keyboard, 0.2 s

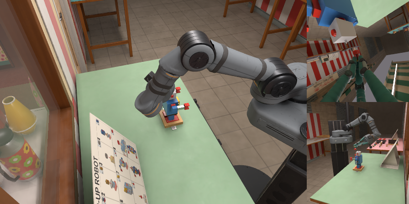R 67 619 799, 33 27 90, -90 38 21, 8. Base. Camera 881, -2 71 71, 100 3 0

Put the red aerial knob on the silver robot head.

> a6 r5 s32 i2 q4 l5 x8
